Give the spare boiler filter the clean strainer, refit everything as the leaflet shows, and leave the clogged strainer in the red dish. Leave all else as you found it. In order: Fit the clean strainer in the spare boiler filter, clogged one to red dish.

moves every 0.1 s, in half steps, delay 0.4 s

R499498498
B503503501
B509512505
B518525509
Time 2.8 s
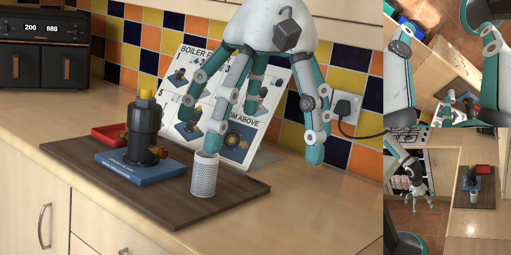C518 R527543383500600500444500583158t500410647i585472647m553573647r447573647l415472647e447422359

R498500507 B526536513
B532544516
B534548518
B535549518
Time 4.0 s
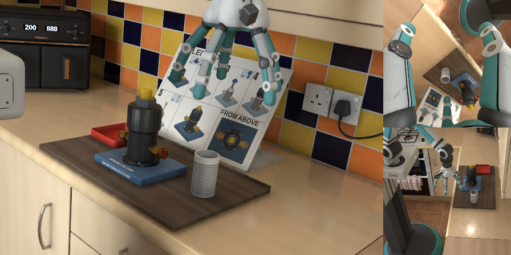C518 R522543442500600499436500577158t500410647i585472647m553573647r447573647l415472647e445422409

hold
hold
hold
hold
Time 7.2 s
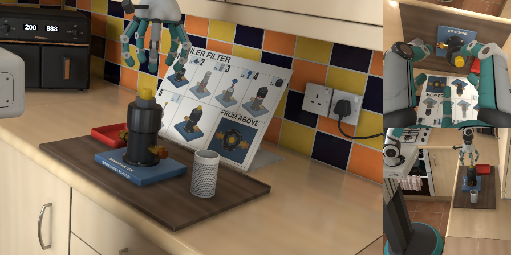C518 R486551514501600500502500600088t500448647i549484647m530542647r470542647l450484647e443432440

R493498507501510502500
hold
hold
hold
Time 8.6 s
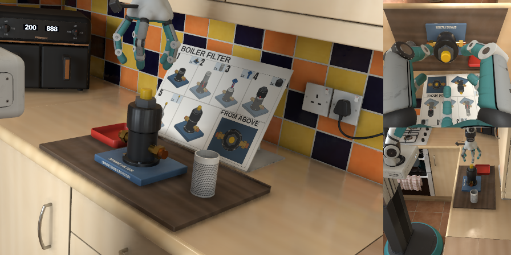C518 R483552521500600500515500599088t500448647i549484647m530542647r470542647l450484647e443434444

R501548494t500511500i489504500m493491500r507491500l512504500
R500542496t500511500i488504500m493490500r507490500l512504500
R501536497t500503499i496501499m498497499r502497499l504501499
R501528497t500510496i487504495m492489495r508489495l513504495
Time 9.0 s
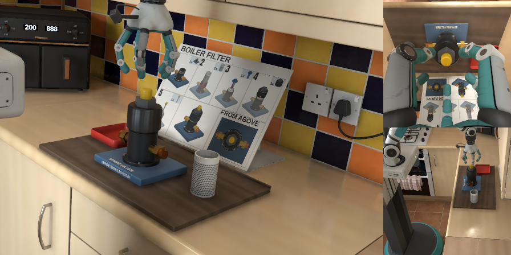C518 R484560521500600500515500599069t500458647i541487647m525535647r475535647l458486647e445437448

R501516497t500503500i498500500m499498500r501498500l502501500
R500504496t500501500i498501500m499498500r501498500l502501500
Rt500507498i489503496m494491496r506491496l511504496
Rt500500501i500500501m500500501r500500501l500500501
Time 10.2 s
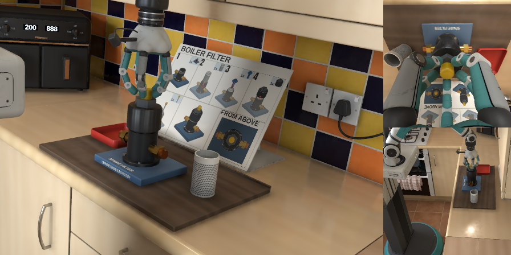C518 R484569521501600500515500599034t500475646i523493646m515520647r485520646l477493647e447441451

Rt500505500i495502500m499500500r499501500l500501500
Rt500501500i499501500m498498499r501498499l503501499
Rt500509495i488504493m491488492r509487493l515505492
Rt500515490i479507485m485479484r515479486l525508484
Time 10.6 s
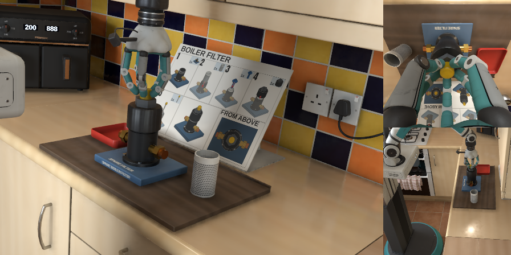C518 R484569521501600500515500599025t500481647i518494647m512517648r487518647l481493648e447441451

Rt500515491i480506487m486480486r514481488l523507486
Rr513482487
Ri480506487m486481486r514482487l523508485
Ri480507487
Rt500515491m485480485r514481486l524508484
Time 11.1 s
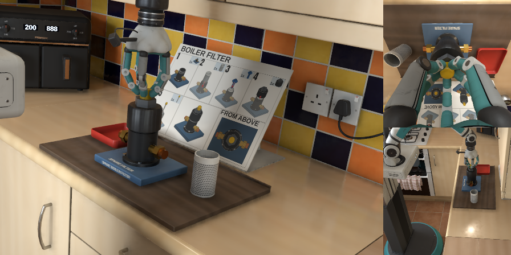C518 R484569521501600500515500599021t500483646i516495646m511515646r488516646l483494647e447441451

Ri479507486r515480486
R501494497t500516490i478507485m484479484r515480485l525508483
R501480497
R498460497t500517490i477508484m484478483r516479484l526508482
R498440497
R500428496t500518489i475508483m482477481r517477482l528509481
R500420496t500519488i474509482m482476480r518477481l529509480
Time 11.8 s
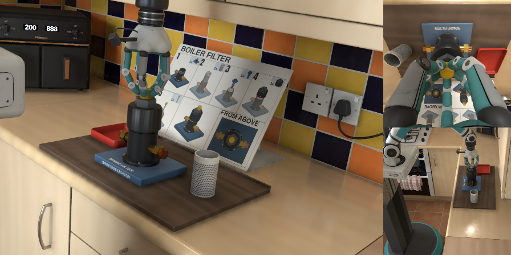C518 R484568521501600500515500599021t500483646i516494646m511515646r488516646l483494647e446440451

R500420496
R498420497
R500422496
R500430481498504501500
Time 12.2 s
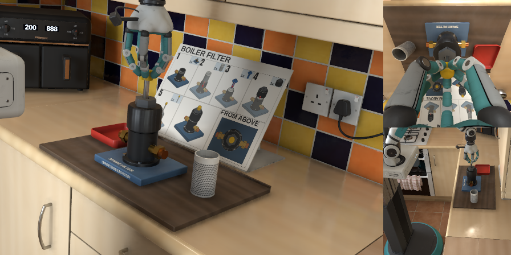C518 R484554521501600500515500599021t500483646i516494646m512515646r488516646l483494646e443435445

R503442460498512501500
R505472429500522500500
R506500404500530500500
R508518391500536500500
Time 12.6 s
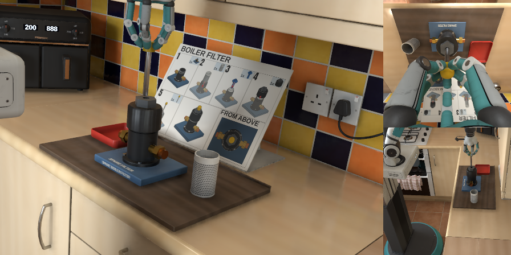C518 R483538519501600500516500599021t500483646i516494646m512515646r488516646l483494646e440430439

R507524394500538500500
R506542404500536500500
R506562419500536500500
R503584444498536501500
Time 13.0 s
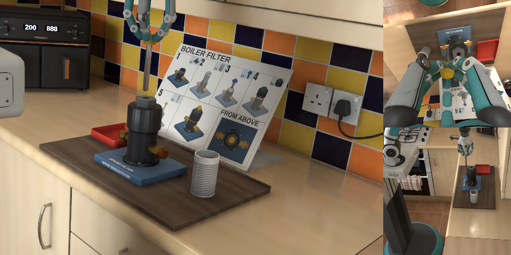C518 R485537502501600500536500593021t500484646i516494646m512515646r488516646l483494646e436424427

R501598468498536501500
R501606487500536500500
R501604494502536499500
R501596497502536499500
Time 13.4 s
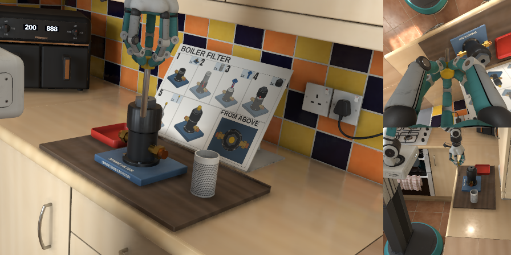C518 R486550485500600500560500580021t500484646i516494646m512515646r488516646l483494646e437423423

R500584496500536500500
R500562496500536500500
R500540496502534499500
R499518498502522499500
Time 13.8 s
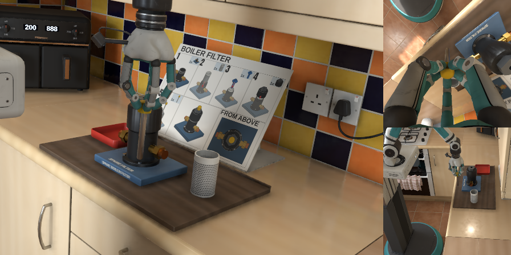C518 R486572484500600500579500561021t500484646i516494646m512515646r488516646l483494646e447430434

R498504497
hold
Rm481477480l529508480
R501498497
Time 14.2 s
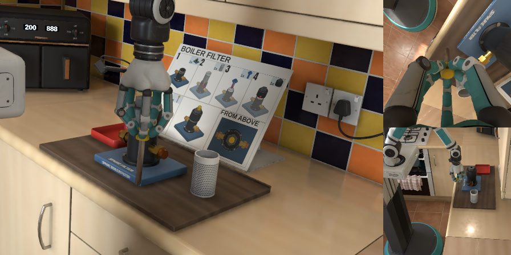C518 R486583484500600500591500542021t500484646i516494646m512515646r488516646l483494646e451435440

R501504497
R499512498
R499514498
R498514497
R498514497
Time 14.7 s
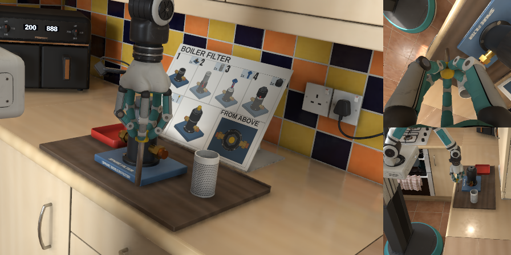C518 R486583484500600500591500542021t500483646i516494646m512515646r488516646l483494646e451435440

R496512498
R499506498
hold
hold
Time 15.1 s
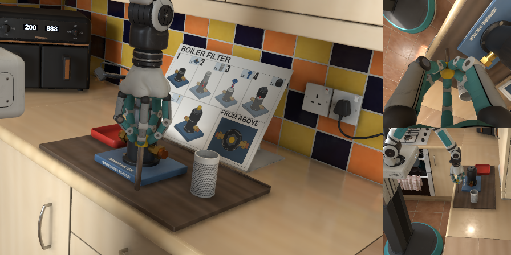C518 R486586484500600500591500542021t500483646i516494646m512515646r488516646l483494646e453437442

hold
hold
Rt500514492i480508487m485482486r514482487l523506486
Rt500505497i493503496m495493496r505493496l508502496
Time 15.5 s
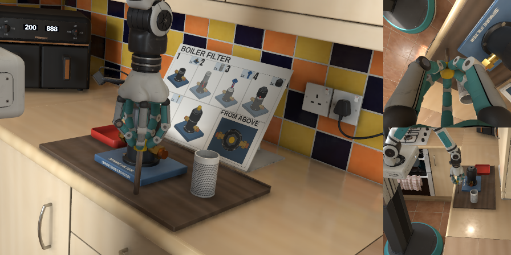C518 R486588484500600500591500542021t500483646i516494646m512515646r488516646l483494646e453438443

Rt500499500i500499500m501500500r500501500l499500500
hold
Ri501500500m500501500r500501500
Rt500500499l500500499
Rt500497499i503500499m501502499r499502499l498499499
Rt500492500i507498499m504506499r496505499l493498499
Rt500489501i511497500m506509500r493509500l489497500
Rt500492501i508498501m504506501r495506501l492498501
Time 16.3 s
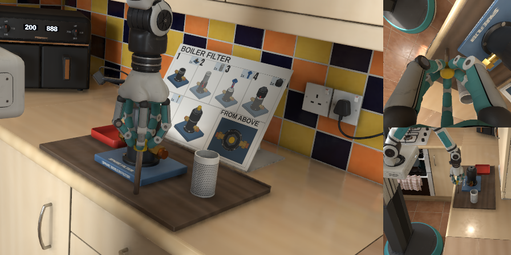C518 R486588484500600500591500542025t500481646i518493646m513517647r487518647l481493647e453437443

Rr498502501l496499501
hold
hold
R501488497
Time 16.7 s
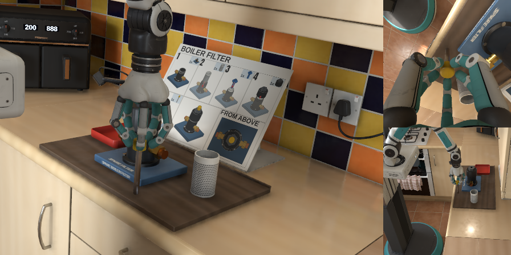C518 R486588484500600500591500542041t500472646i525492646m517523646r483524646l473491646e453438443

R501478497
R501464497
R501454497500502500500t500498500i502499500m500501500r499501500l499500500
R502446496500508500500t500495500i505498500m502504500r497504500l495498500
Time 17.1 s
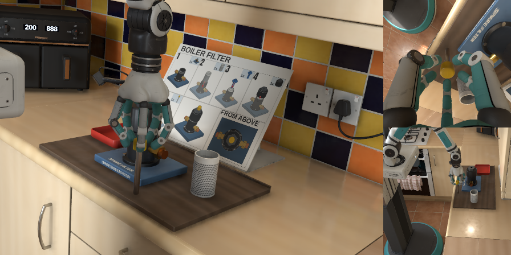C518 R486588484500600500591500542044t500470646i528491646m518524647r482525647l471491647e453437442

R501440497500516500500t500491500i508497500m505507500r495506500l492497500
R500434500500526500500t500490500i510497500m506509500r494508500l490497500
R500432507500530500500t500489500i511496500m507509500r493509500l489497500
R498444527500530500500t500489500i512496500m507509500r493510500l489496500
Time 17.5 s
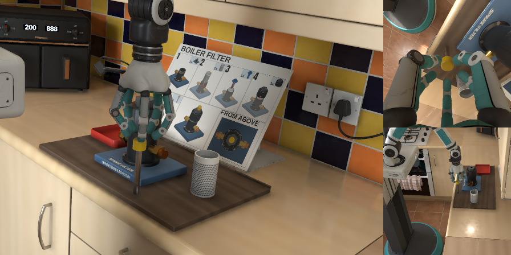C518 R486580484500600500591500541045t500469646i529491646m518525647r482525647l471491647e449432437

R496462550500530500500t500489500i512496500m507510500r493510500l489496500
R496482566500532500500t500489500i512496500m507510500r493510500l489496500
R497496570500532500500t500491500i510497500m506508500r494508500l490497500
R497502570501530502500t500494500
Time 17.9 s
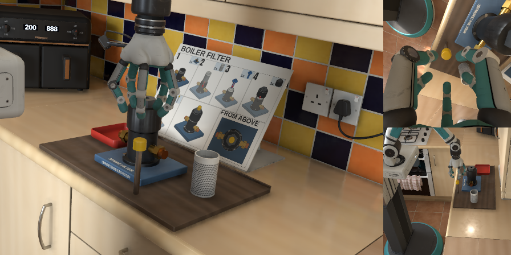C518 R486566486501600500597499523069t500457647i540487646m525534647r475534647l460487647e444428431

R496500569503530501500
R496500566502530499500
R494500563502530499500
R496500554501530502500
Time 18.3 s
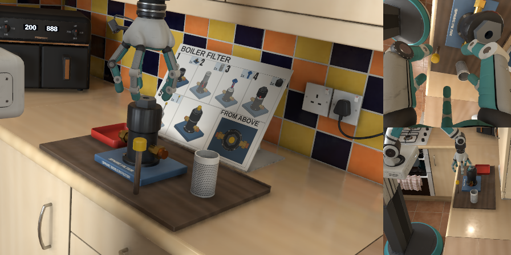C518 R485563500501600499600499500095t500444647i553483647m532545647r467545647l447483647e444431439

R496498543501532502500
R499500529502532499500
R499498517502528499500
R498498508502518499500
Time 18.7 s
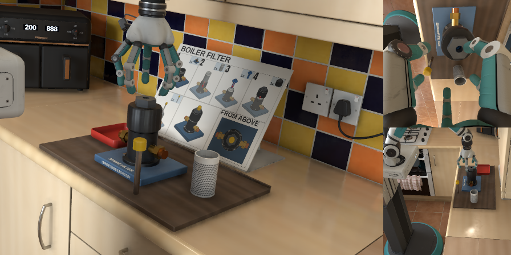C518 R484564515501600500597499477098t500443647i555482646m534546647r466546647l445482647e445437447

hold
hold
hold
R502514496t500502500i498501500m499498500r502498500l502501500
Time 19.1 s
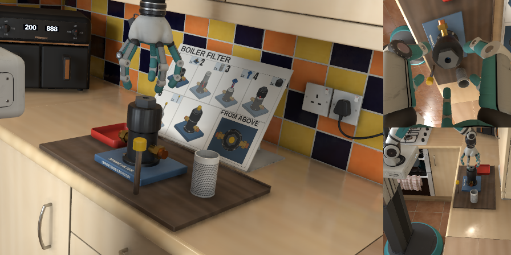C518 R484564521500600500590500457098t500443647i555482646m534546647r466546647l445482647e446439449

R502532496t500507500i490503500m494492499r506492499l510503499
R502544496t500502500i497501500m498498500r502498500l503501500
R501546497501500502500t500499500i501500500m501501500r499501500l499500500
R500546496
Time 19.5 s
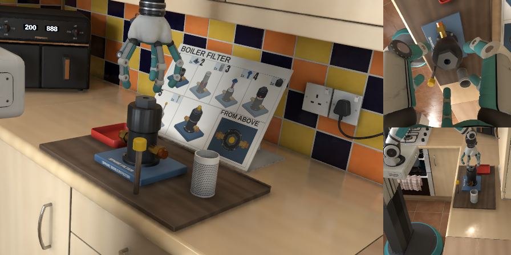C518 R484564521501600500590499456098t500443647i555482646m534546647r466546647l445482647e446439450

R500546496l497499500
R498542497500500500500
R499532498
R499518498
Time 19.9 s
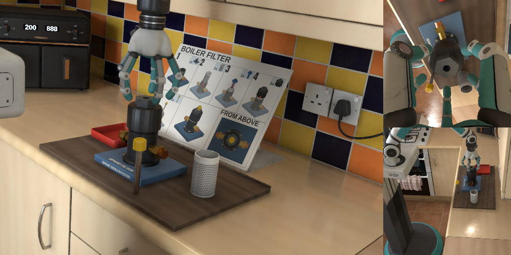C518 R484574521500600500590500456092t500445647i551483647m532543647r468544647l449483647e448444454

hold
R500498496
Rt500502500i498500500m499499500r501499500l502500500
Rt500505500i495501500m497496500r503496500l505501500
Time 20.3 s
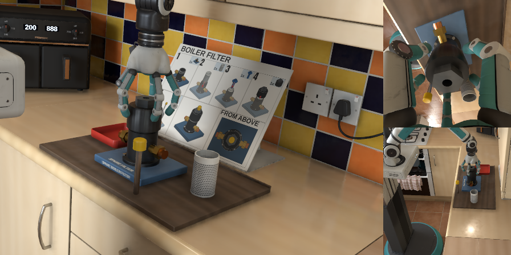C518 R484582521500600500590500456095t500444647i553483646m533545647r467545647l447483647e450447457

hold
Rt500505500i495502500m497496500r503496500l505502500
Rt500505500i495502500m497496500r503496500l505502500
Rt500505500i495502500m497496500r503496500l505502500
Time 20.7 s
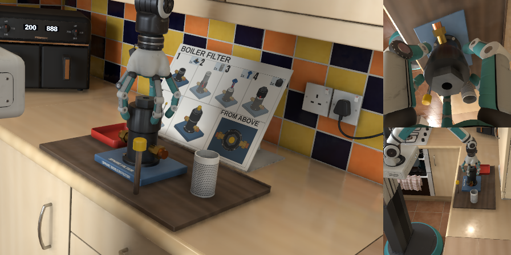C518 R484583521500600500590500456094t500445647i552483646m533544647r467544647l448483647e450447457

Rt500505500i495501500m496496500r503496500l505502500
Rt500500499i500499500m496496500r503496500l505502500
Rt500501500i499500500m499499500r501499500l501500500
Rt500510498i487504497m492489497r508490497l513504497
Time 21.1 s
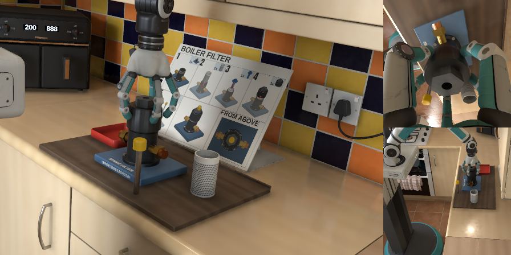C518 R484583521500600500590500456082t500451647i546485647m529540647r471540647l454485647e450447457

Rt500519495i475508492m485480492r515480492l524508492
Rt500524492i468511488m481473487r519474487l531510487
hold
Rr518475488
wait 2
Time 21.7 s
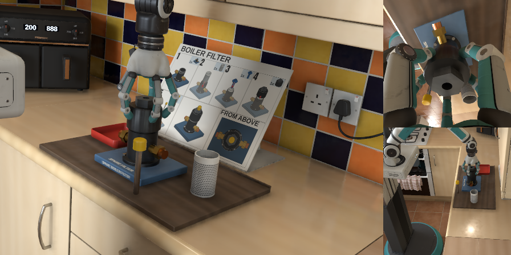C518 R484583521500600500590500456074t500454646i544486646m527537647r474536646l457486646e450447457

R501496497500456500500
R501496497500414500500
R500496496500396500500
R500496496500394500500i470509488m484472488r520476488l530511488
R500494496500394500500
R500494496500394500500
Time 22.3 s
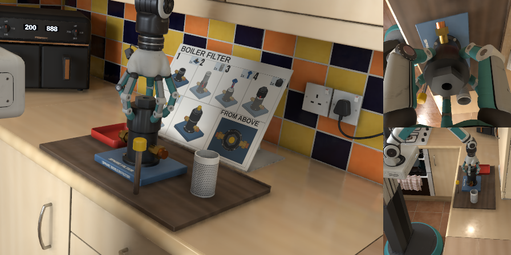C518 R484583521500600500599500484074t500454646i544486646m525537646r473535646l457485646e450447457

R500494496500394500500
R500494496500396500500
R500494496502396499500
R500494496502394499500
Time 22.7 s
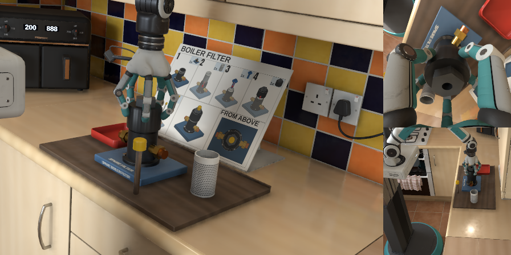C518 R484583521499600500582500558074t500454646i544486646m527537646r474536646l457486646e450447457

R500494496500394500500
R500494496500396500500
R500494496500396500500
R500494496500396500500
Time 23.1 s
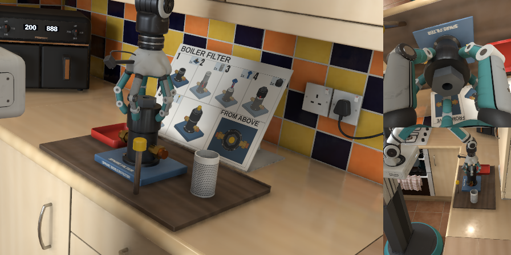C518 R484582521500600500518500598074t500455646i544486646m527537647r474536646l457487646e450447457

R500494496500396500500
R500492496502396499500
R500492496503394501500
R500492496500394500500i470511488r518474488l530508488
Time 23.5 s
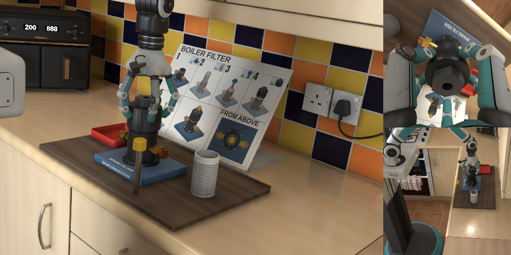C518 R484582521500600500444500583074t500455646i544486646m527537647r474536646l457487646e450447457

R500492496500396500500
R500492496500396500500
R501492494501396502500
R501492494501396502500
